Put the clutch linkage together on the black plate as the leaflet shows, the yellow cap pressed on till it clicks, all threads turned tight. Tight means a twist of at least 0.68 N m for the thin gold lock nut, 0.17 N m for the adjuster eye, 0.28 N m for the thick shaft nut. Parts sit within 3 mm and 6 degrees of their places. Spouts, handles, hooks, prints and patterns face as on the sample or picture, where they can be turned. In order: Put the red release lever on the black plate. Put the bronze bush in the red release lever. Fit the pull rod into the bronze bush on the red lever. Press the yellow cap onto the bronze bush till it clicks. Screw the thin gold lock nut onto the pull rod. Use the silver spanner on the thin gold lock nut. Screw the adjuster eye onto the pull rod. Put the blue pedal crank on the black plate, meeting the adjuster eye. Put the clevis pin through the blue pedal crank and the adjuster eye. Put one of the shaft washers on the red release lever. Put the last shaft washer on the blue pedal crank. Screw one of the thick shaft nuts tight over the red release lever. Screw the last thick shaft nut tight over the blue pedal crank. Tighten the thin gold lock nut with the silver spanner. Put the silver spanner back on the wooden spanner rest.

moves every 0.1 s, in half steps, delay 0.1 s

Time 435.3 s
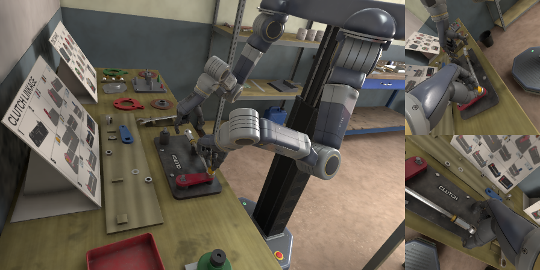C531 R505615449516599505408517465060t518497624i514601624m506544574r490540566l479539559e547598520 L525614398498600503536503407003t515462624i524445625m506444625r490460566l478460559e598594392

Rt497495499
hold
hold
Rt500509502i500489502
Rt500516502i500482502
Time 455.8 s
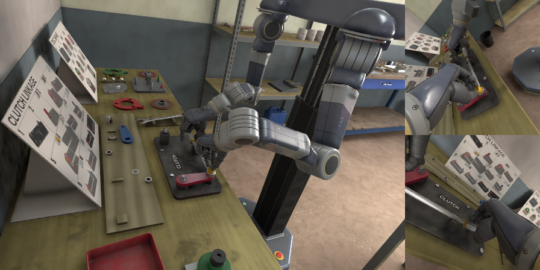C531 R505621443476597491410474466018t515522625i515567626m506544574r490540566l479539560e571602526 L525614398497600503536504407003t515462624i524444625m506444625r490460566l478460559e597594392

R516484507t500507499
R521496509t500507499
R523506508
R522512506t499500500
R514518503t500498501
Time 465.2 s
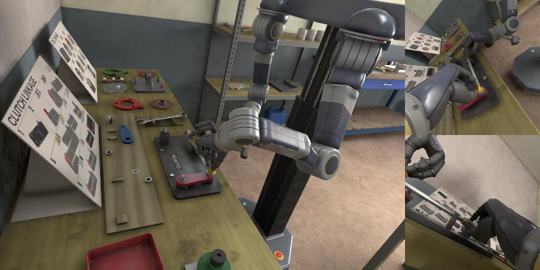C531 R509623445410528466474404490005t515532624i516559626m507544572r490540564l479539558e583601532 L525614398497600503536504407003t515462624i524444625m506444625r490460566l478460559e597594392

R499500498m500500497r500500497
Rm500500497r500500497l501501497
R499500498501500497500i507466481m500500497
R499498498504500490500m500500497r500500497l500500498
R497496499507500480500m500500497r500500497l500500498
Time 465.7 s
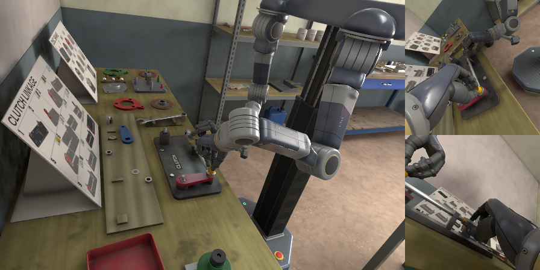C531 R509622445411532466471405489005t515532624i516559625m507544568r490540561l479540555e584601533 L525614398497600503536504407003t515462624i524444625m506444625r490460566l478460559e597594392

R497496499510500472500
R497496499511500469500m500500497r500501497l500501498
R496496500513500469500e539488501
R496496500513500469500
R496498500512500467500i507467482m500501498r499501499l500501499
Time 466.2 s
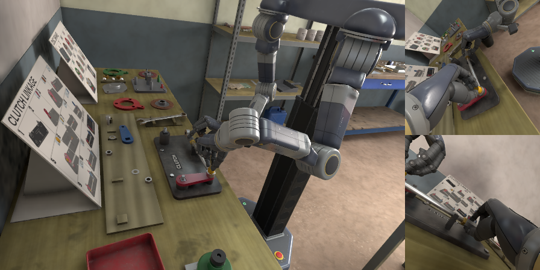C531 R508622444422555470448417480005t515531625i516558625m507544565r491541557l479541552e592598535 L525614398497600503536504407003t515462624i524444625m506444625r490460566l478460559e597594392

R495498498512500467500
R496498500512500467500
R496498500511500469500t504537482r500502499
R495498498511502469500
R495498498512502467500t504538482i506469483e500504468
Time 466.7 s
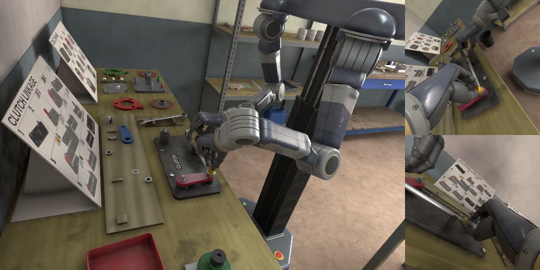C531 R508621444444580479425440472007t515529625i516557624m507545563r490543556l478542551e600597529 L525614398497600503536504407003t515462624i524444625m506444625r490460566l478460559e597594392

R495498498512500467500
R495500498511498469500i506471485
R497502499511498474500
R502502499508498482500t504542481i505473487
R502504499504500490500
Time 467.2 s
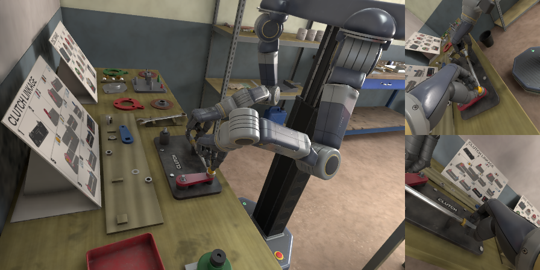C531 R508621444462591486415459468008t516527626i516555624m507545563r490543556l478542551e593599525 L525614398497600503536504407003t515462624i524444625m506444625r490460566l478460559e597594392

Ri505474487
Rt504533486i505477490
R497508499501500497500t503528489i503482492m500500501r500500501
Rt502522492i502487495m500499502r500499502l500499501
Rt501517495i501492498m500499503r500499503l500499502
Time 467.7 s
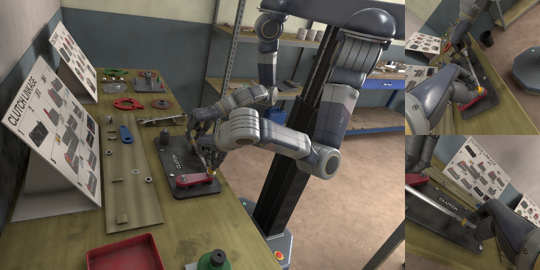C531 R508621444465593486413462467006t515530625i516557625m507545563r490543556l478542551e591600525 L525614398497600503536504407003t515462624i524444625m506444625r490460566l478460559e597594392

Rt501508498i501496499m500500501r500500501l500500501
Rt500499500i500499500m500501499r500501498l500501499
R497508499t500498500i500500499m500500498r500500498
Rt500498500i499502500m500500498r500500498
Rt500497500i499503500m500500499
Rt500495499i499507500m500500502r500499502l501499502
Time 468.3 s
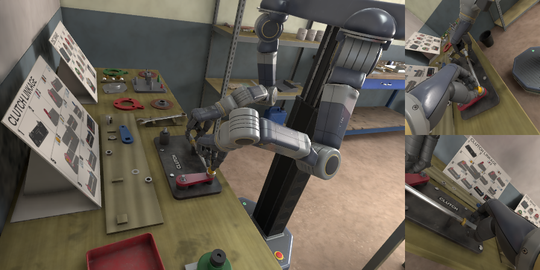C531 R508621444465593487413463467011t515527625i516561625m507545563r490543556l478542551e590600525 L525614398497600503536504407003t515462624i524444625m506444625r490460566l478460559e597594392

Rt500497499i499508500m500500504l500499503 Lm502487506
Rt500500499i499507500m500499504r500498506l501498505
Rt500502500i500502501m499499507r500499504l500499503
Rl501498503 Lm501487506
Rt500502500m499501504r500500502l501499503
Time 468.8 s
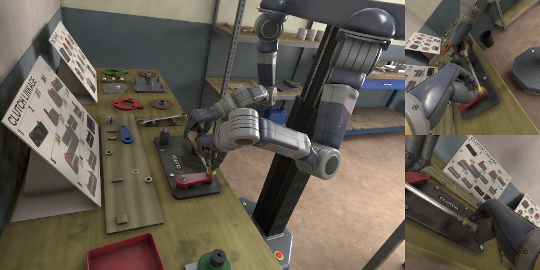C531 R508622444465593487413463467016t515525624i515568626m506543570r490541561l478540556e590600525 L525614398497600503536504407003t515462624i524444625m507444625r490460566l478460559e597594392

Ri500498500m500500502r500500502
Rm500500502
Rm500500502r500500502l500500501
Rm500500502r500500502l500500501 Lm500487506
hold
Rr500500502
R499498498501500497500
R499492498503500490500
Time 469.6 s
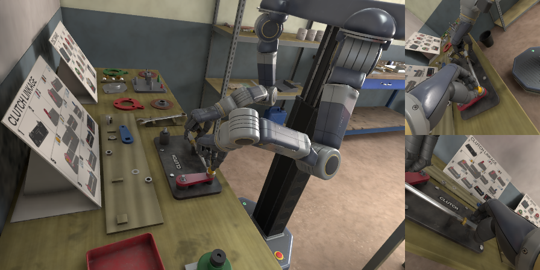C531 R508622444466593487413463467014t515527624i515567626m506543574r490540566l479539559e589600525 L525614398497600503536504407003t515462624i524444625m506444625r490460566l478460559e597594392

R498488501505500487500
R500486500505500485500
R500492500504500488500
hold
R502500499502500499500 Lm501487506
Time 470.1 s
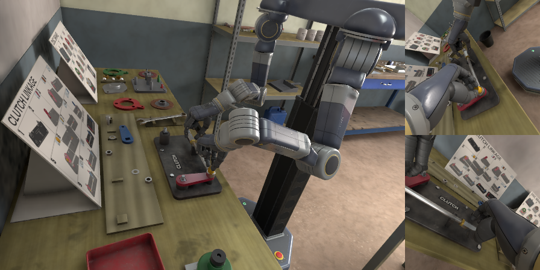C531 R508619444475596490410474466014t515527624i515567626m506543574r490540566l479539559e577602526 L525614398497600503536504407003t515462624i524444625m506444625r490460566l478460559e598594392

hold
R500500500
R500502500499500503500
R500502500496500510500
R502504499491500521500
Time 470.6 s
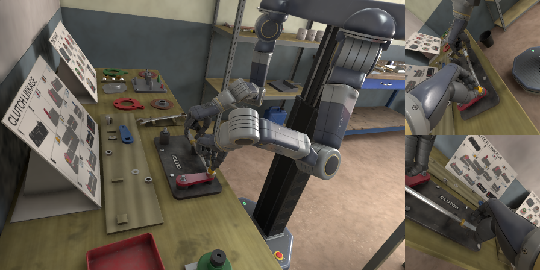C531 R508619444474596490410472466014t515527624i515567626m506543574r490540566l479539559e582602525 L525614398498600503536504407003t515462624i524444625m506444625r490460566l478460559e597594392

R504506500489500531500
R505508502488500535500 Lm501487507
R507510501488500535500
R507510501487500536500
R504510500487500536500
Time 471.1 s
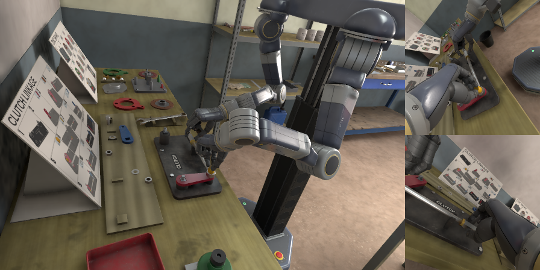C531 R508620445450585481421447470014t515527624i515567626m506543574r490540566l479539559e601596525 L525614398497600503536504407003t515462624i524444625m506444625r490460566l478460559e597594392

R502510499487500536500
R502508499487500536500
R502506499488500533500
R500504500489500526500
R499502498493500516500
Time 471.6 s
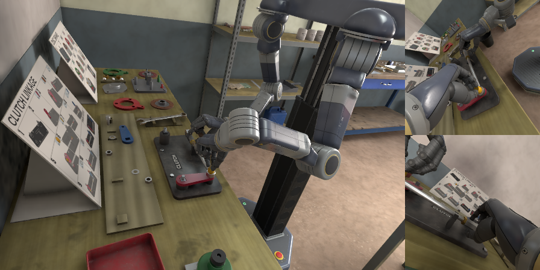C531 R509622444425559471445420479014t515527624i515567626m506543574r490540566l479539559e595598534 L525614398497600503536504407003t515462624i524444625m506444625r490460566l478460559e597594392

hold
hold
R500500500500500500500
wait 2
Rt500504500i500494500
hold
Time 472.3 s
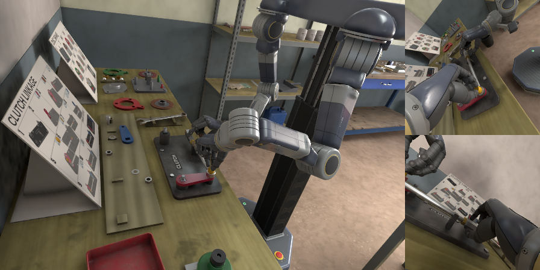C531 R509622444422555470448417480013t515527624i515567626m506543574r490540566l479539559e594598534 L525614398497600503536504407003t515462624i524444625m506444625r490460566l478460559e597594392

Rt500504500i501494500
Rt500504500i501493500
Rt500499500i500497500
Rt501515495i502483493m500500499r500500498l500501499
Rt503531487i506469484m500500497r500500497l500500498
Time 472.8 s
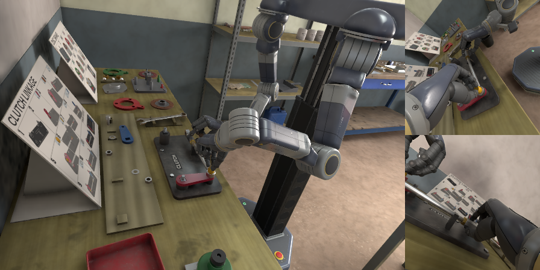C531 R509622444422555470448417480008t515529625i515560626m506543574r490540566l479539559e594598534 L525614398497600503536504407003t515462624i524444625m506444625r490460566l478460559e597594392

Rt506542478i509460475l501500497
Ri509462476m500500497r500500497l501501497
Rt506541478i509461475m500500497r500500497l501501497
Rm500500497
Rm500500497r499500497l500500498
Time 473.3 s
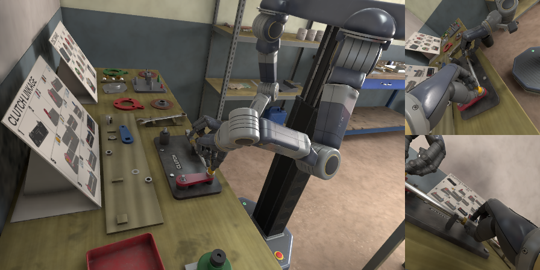C531 R509622444422555470448417480004t515532624i516559625m506544570r491541562l479540555e594598534 L525614398497600503536504407003t515462624i524444625m506444625r490460566l478460559e597594392

hold
Rm500500497r500500497l500500498
R499500498501500497500
R497498499504500490500
R497498499507502480500t505540479m500500497r500501498l500501499
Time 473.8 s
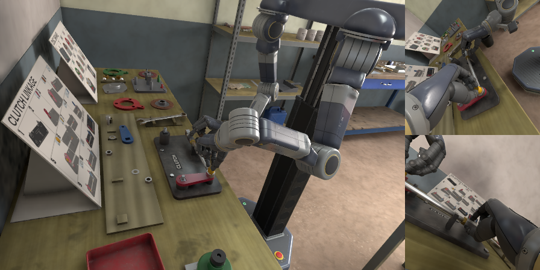C531 R509622444423557470447418480004t515532624i516559625m506544566r490540558l479540553e595598534 L525614398497600503536504407003t515462624i524444625m506444625r490460566l478460559e597594392

R497498499510502472500
R495498498513500469500e540488471
R495498498513500469500t505541478m500501498r499501499l500501499
R497498499512500467500i508462477m500501499
R497498499510500468500
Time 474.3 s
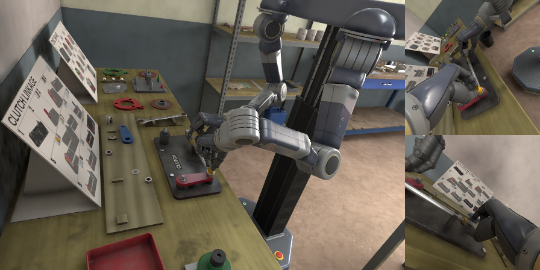C531 R508622444440577478428436473006t516530624i516557624m507544563r490542557l478541551e604595526 L525614398497600503536504407003t515462624i524444625m506444625r490460566l478460559e597594392

R495498498509500470500i508464478r500502499e505500464
R497500497509498475500
R501502497508498482500i507466480
hold
hold
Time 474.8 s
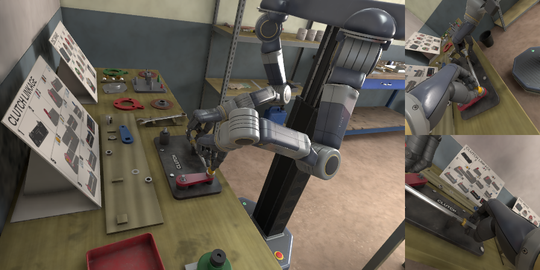C531 R508621444456588483417453469008t516527625i516555623m507545563r490543556l478542551e603596520 L525614398497600503536504407003t515462624i524444625m506444625r490460566l478460559e597594392

Lm501486507
hold
Rt502526492i503482493
Rt500499500i500499500
Rt500499500i500501500
Rt500498500i500502500
Rt500497499i500503499
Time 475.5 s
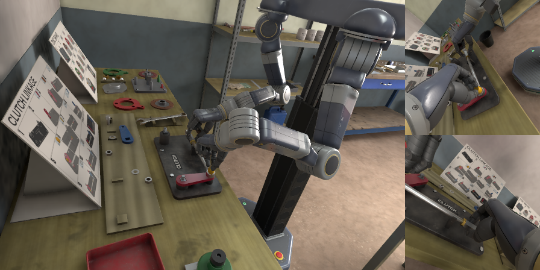C531 R508621444457589483417454469012t516525625i516558624m507545563r490543556l478542551e603596520 L525614398497600503536504407003t515462624i524444625m506444625r490460566l478460559e597594392

Rt500495499i500506500m500500502r500499502l500499501
Rt499499499i499509501m500497504r500496504l501497503
Rt500502500i499510502m500500505r500499505l501498505
Rt499504500i499505501m500500504r500499503
Rt500504500i500500501m500500506r500500506l500500502
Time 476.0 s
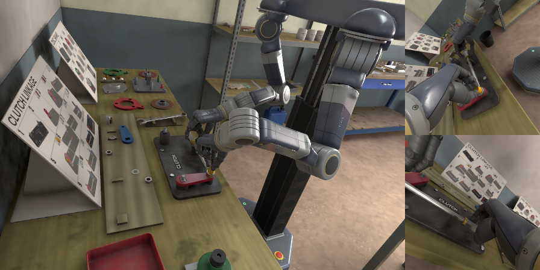C531 R508622444458589484417455468018t515523625i515569625m507543567r490541560l479539554e602596520 L525614398497600503536504407003t515462624i524444625m506444625r490460566l478460559e597594392

Rm500500502l500501503
Rm500500502r500499505
Rm500500502r500500502l500500503
R498500501500500496500m500499503
R497498499504500490500m500500502
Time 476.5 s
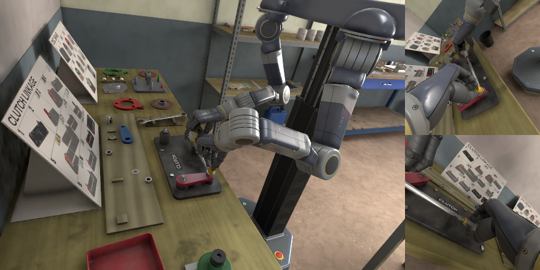C531 R508622444458589484416455468014t515526624i515567626m507543571r490540566l478540558e602596520 L525614398497600503536504407003t515462624i524444625m506444625r490460566l478460559e597594392

R495498498508500482500m499500502e468514490
R492498497509500475500l501500501
R494498496509500470500 Lm500486506
R497502499511500469500t500501500m500501501e447512472
R498504501512500471500
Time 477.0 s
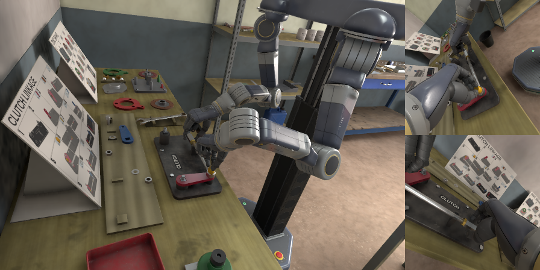C531 R508621444475596490410473466015t515526625i515567626m506543574r490540566l479539560e590600518 L525614398497600503536504407003t515462624i524444625m506444625r490460566l478460559e597594392

R497500497511500469500e520478401
R494498496511500469500 Lm501485507
R492498497508500477500
R493500499505500485500
R496500502503500492500
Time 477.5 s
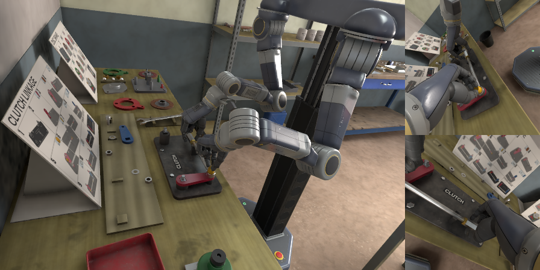C531 R508622444503600501407503465014t515527625i515567626m506544574r490540566l479539560e591594494 L525614398497600503535504407004t515462624i524444625m506443625r490460566l478460559e597594392

hold
hold
Rt500501500i500498500
Rt500505500i500494500 Lm501486507
Ri500494500
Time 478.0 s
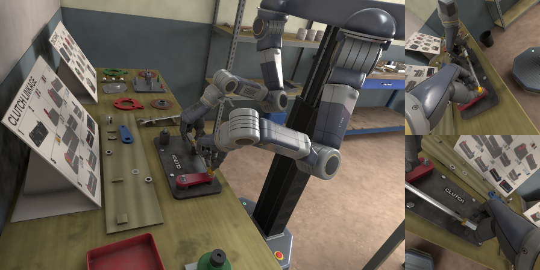C531 R508622444505600502407505464013t515527625i516567626m506544574r490540566l479539560e591594493 L525614398497600503536504407004t515462624i524444625m506444625r490460566l478460559e597594392

Rt500505500i500493500
Rt500500499i501493500
Rt500499500
Rt501519494i503482493m500500498r500500499l500500499
Rt504536485i506469483m500500497r500500497l500500497
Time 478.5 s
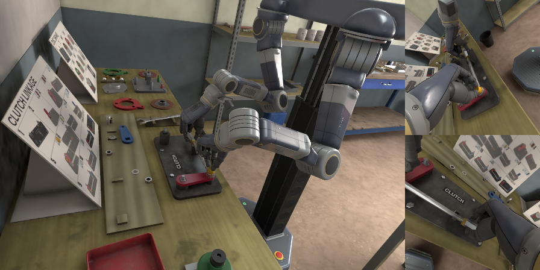C531 R507622444505600502407505465008t515528625i516559627m506544574r490540566l479539560e591594493 L525614398497600503536504407003t515462624i524444625m506444625r490460566l478460559e597594392

Rt506545476i509461474m500500497
Rm500500497r500500497
Ri509461475m500500497r500500497l501501498
R500500500498500505500t506543477m500500497l501501498
R502500499496500512500t506542478m500500497r500500497l501501498
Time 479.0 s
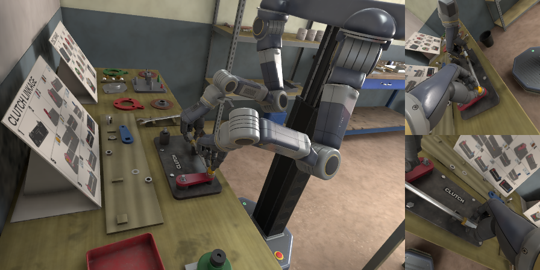C531 R507622444505600502407505465004t515533624i516559625m506544570r490540562l479540556e591594493 L525614398497600503536504407003t515462624i524444625m506444625r490460566l478460559e597594392

R504500500493500520500m500500497r500500497l500500498
R506502504489500526500 Lm501487506
R506502504489500531500t506541478i509459474m500500497r500501497l500500498e487526600
R503500501489500531500e498512579
R500498500488500529500t506538480i510456473m500500497l500501498
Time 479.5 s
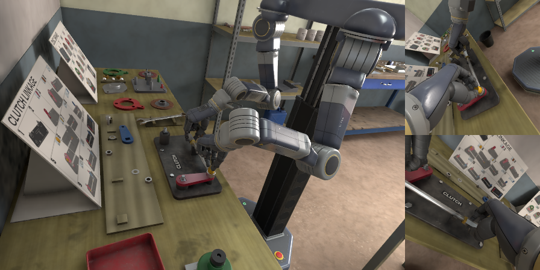C531 R508622444480598492409479465003t515535623i516561626m506544565r491541558l479540553e590600515 L525614398497600503536504407003t515462624i524444625m506444625r490460566l478460559e597594392

R500498500487500531500
R501500502488502535500m500501498r499501499e563480522
R501500502489502537500
R501500502488500535500
R502502504488500535500
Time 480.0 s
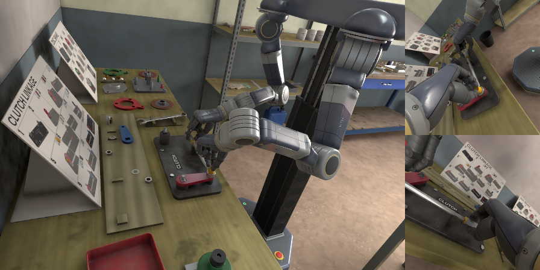C531 R508622444452586482420449470004t515534624i515561626m506545563r490542556l478541552e604595522 L525614398497600503536504407003t515462624i524444625m506444625r490460566l478460559e597594392

R503506503488500535500
R504506500488500533500
R504506500488500533500
R503504501488500533500
R503504501488500533500 Lm501487507
